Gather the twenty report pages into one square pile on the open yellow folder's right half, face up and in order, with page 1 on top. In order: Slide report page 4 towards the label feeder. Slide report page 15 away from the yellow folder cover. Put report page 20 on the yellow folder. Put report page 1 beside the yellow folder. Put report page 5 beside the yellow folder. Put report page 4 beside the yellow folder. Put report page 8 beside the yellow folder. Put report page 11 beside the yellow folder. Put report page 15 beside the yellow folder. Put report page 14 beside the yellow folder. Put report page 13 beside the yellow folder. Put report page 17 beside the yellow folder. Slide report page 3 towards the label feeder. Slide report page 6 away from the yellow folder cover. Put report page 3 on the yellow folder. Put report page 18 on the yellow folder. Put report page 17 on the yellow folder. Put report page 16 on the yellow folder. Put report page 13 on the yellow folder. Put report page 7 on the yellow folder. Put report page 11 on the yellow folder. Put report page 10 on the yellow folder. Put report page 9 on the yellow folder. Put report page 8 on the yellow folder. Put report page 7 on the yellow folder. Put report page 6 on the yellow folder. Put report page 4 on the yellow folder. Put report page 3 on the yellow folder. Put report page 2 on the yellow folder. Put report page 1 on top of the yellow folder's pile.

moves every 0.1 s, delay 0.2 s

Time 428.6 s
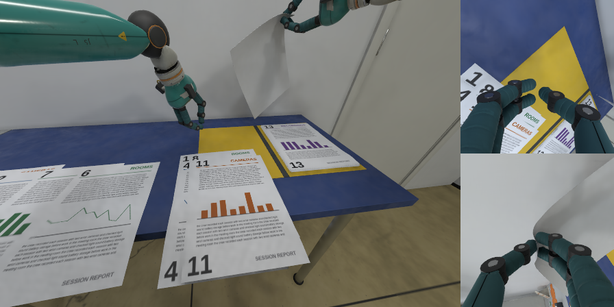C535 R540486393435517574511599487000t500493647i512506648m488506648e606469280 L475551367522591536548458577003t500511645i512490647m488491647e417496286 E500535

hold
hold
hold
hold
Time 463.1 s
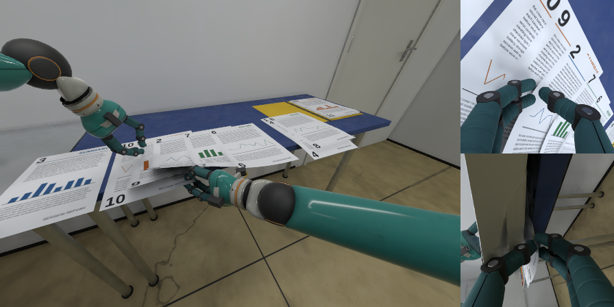C535 R473573325418526550522597487000t500492647i512505648m488507648e581535256 L436562350519591538539458582003t500511645i512490647m488491646e386499264 E500535

L546507520500504500500
L547508520500504500500
L546509521501504500500
L535511516
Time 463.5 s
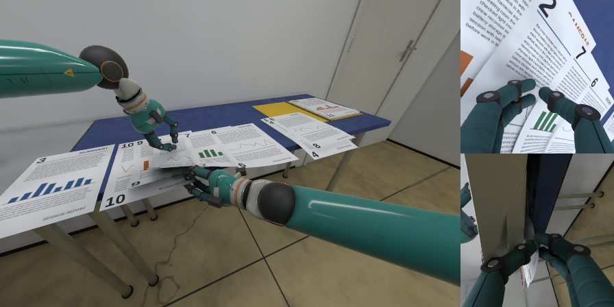C535 R473573325418526550522597487000t500492647i512505648m488507648e581535256 L456564359521591536545458579003t500511645i512490647m488491646e403503276 E500535

L520513508
L508510503
L502504501
hold
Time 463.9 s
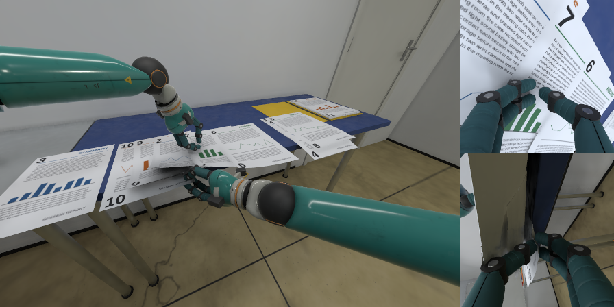C535 R473573325418526550522597487000t500492647i512505648m488507648e581535256 L472570365522591536548458577003t500511645i512490647m488491646e418504282 E500535

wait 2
Lm500499501
R502497496
R507490483 Li500498501m500498501
R513484470500500501500
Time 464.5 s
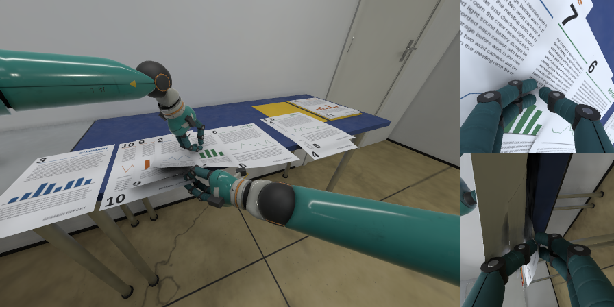C535 R473574325418526550522597487000t500492647i512505648m488507648e581535256 L472570366523590536548457577002t500511645i512491646m488491646e419505282 E500535

R517482461
R518482456501500502500e528508461
R518483453502500502500e526508456 Li500497502m500497501
R519484452502500502500
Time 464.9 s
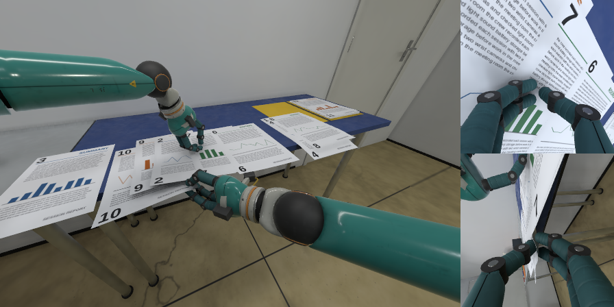C535 R478567314418526551522597486000t500493647i512505648m488506648e591536248 L472570366523590536548457577002t500511645i512491646m488492646e419505282 E500535

R519485452501499502500
R519487452501499502500 Lm500497501
R519489450501500502500
R518491450501500503500 Li500497501
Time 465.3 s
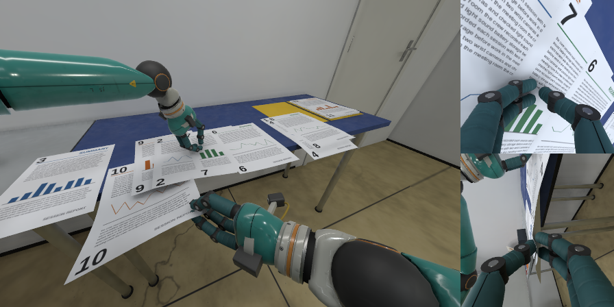C535 R487560293417522551519597488000t500493647i512505648m488506648e602538229 L472570366523590536548457577002t500511645i512491647m488491647e419505283 E500535

R518492451
R521491456502500502500
R527489470 Li500496501
R534486487
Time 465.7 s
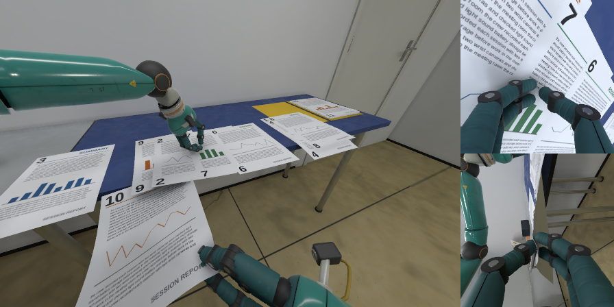C535 R496556271417520551516598489000t500493647i512505648m488506648e611534206 L472570366523590536548457577003t500511645i512491647m488491647e419505283 E500535

R540483504
R543481516500500501500
R542477523
R539474527500501501500
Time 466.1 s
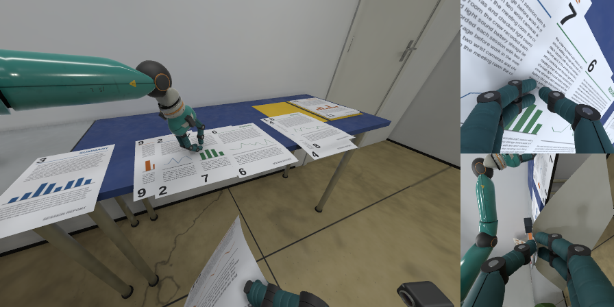C535 R510549264416518552516598491000t500493647i512505648m488506648e622522195 L472570366523590536548457577003t500511645i512491646m488490647e419505283 E500535

R537473529
R536472530 L499500500
R534470531501502500500 L499495500
R532468531501503500500 L499486500
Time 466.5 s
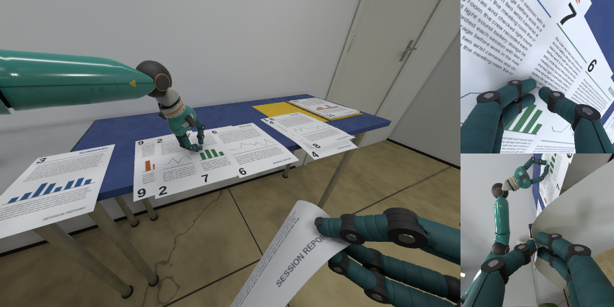C535 R528539274417518552515598490000t500493647i512505648m488506648e634506200 L472570366523590536548457577003t500511645i512491646m488490647e419505283 E500535

R528466531500503501500 L501473500i500500501m500501500
R525464531500503501500 L503466500i500502499
R523462531501504500500 L506465502499501500500i500503499
R521462530501504500500 L509470503
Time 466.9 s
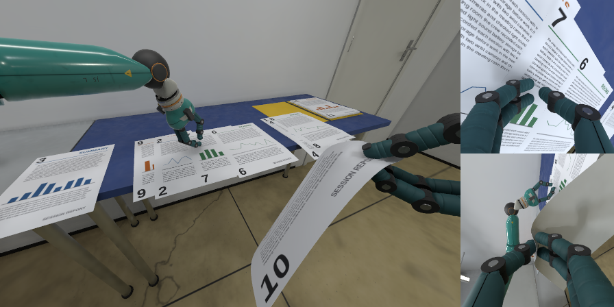C535 R543524288418518554515598490000t500493647i512505648m488506648e640489205 L472563366523590536548457577005t500511645i512488648m488489647e417502283 E500535

R520462532500504500500 L506483502500500500500
R518464535500504501500 L502496500
R515465538501505501500
R512466540501505500500
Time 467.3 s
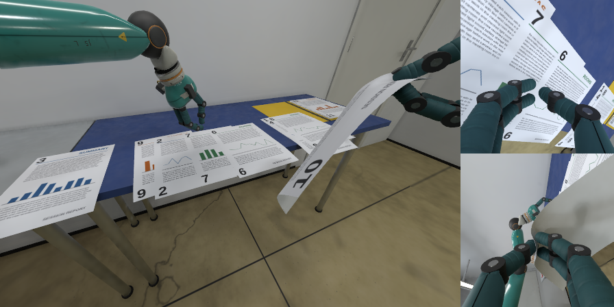C535 R553508302421518558515598489000t500493647i512505648m488506648e642475211 L475551366523591536548458577003t500511645i512490647m488490647e417496286 E500535

R511467541500505500500
R509470540500505500500
R503479537501504500500
R498487534501503500500e495503526
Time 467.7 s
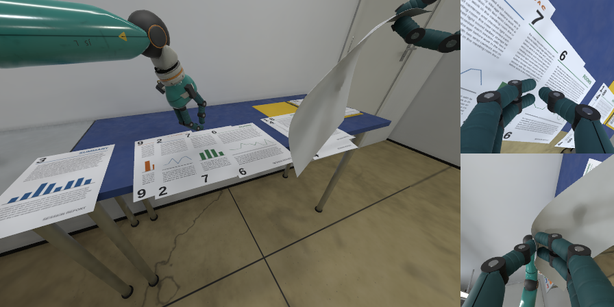C535 R558493320425518563514598488000t500493647i512505648m488506648e641464221 L475551366523591536548458577003t500511645i512490647m488490647e417496286 E500535

R495492535500503501500e494508529
R492495540500503501500e491507535
R487499544500503500500
R485498547501503500500
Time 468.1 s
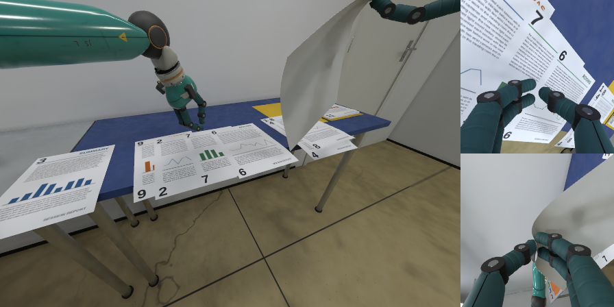C535 R558486336428517567513598488000t500493647i512505648m488506648e639464233 L475551366523590536548457577003t500511645i512490647m488490647e417496285 E500535

R484498550501504500500
R484500551500504500500
R484499551500503500500
R485500551500503500500
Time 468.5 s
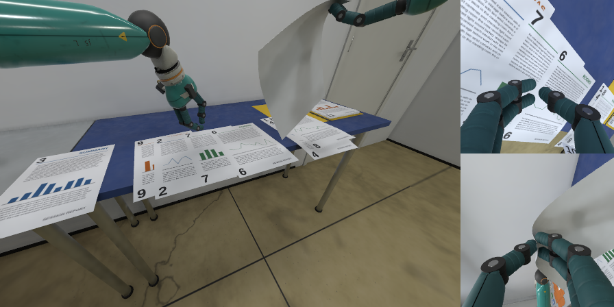C535 R552486357431517570512599488000t500493647i512505648m488506648e632466252 L475551366523590536548457577003t500511645i512490647m488490647e417496286 E500535

R484500552500504500500
R484500551500504500500
R485500547500504500500
R491501529
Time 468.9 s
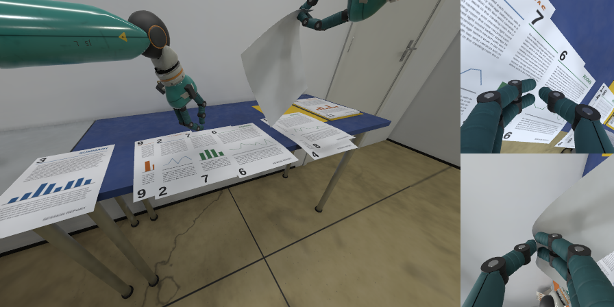C535 R545486380434517573512598487000t500493647i512505648m488506648e618467271 L475551366523591536548458577003t500511645i512490647m488490647e417496286 E500535

R498500509
hold
hold
hold
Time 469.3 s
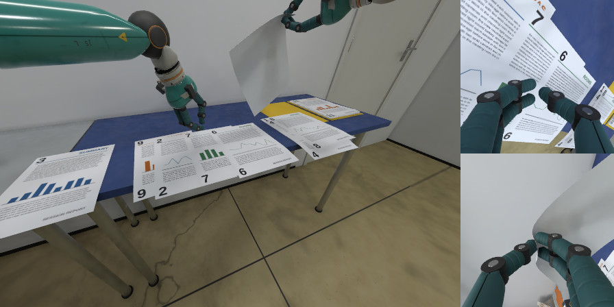C535 R540486393436518575512598487000t500493647i512505648m488506648e607468280 L475552366523591536548458577003t500511645i512490647m488490647e417496285 E500535

hold
R500501501
R501501501
hold
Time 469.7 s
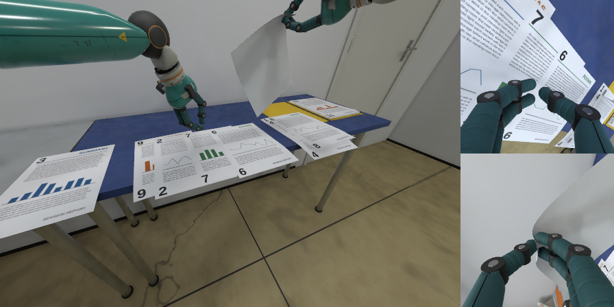C535 R541486393436517575511598487000t500493647i512505648m488506648e607468280 L475551366523591536548457577003t500511645i512490647m488490647e417496286 E500535

hold
hold
hold
hold
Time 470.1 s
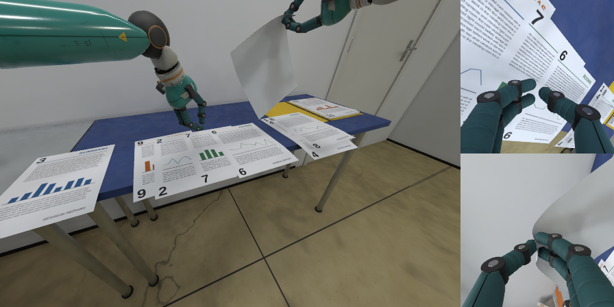C535 R541486393436517575511598487000t500493647i512505648m488506648e607469280 L475551366523591536548457577003t500511645i512490647m488490647e417496286 E500535

hold
B501499500
B502497501
B504494502
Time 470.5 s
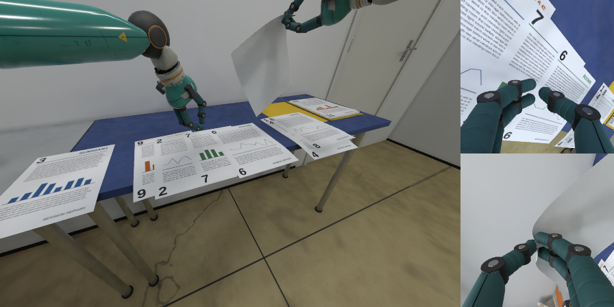C535 R541486393436517575511598487000t500493647i512505648m488506648e607469280 L475551366523591536548457577003t500511645i512490647m488490647e417496286 E500535

B506491502
B507488503
B509486504
B511484505
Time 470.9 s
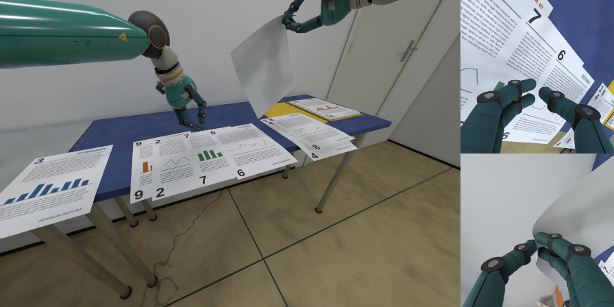C535 R541486393436517575511598487000t500493647i512505648m488506648e607469280 L475551366523590536548457577003t500511645i512490647m488490647e417497286 E500535

B512481505
B513479506
B515477506
B517474507
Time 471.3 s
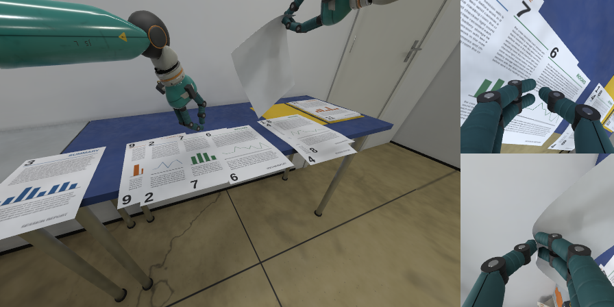C535 R541486393436517575511598487000t500493647i512505648m488506648e607469280 L475551366523590536548457577003t500511645i512490647m488490647e417497286 E500535

B518472507
B520470508
B521469509
B521467509
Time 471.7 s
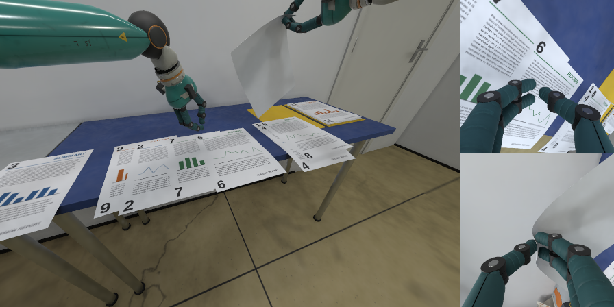C535 R541486393436517575511598487000t500493647i512505648m488506648e607469280 L475551366523590536548457577003t500511645i512490647m488490647e417497286 E500535

B522466509
B523465510
B524464510
B525463510
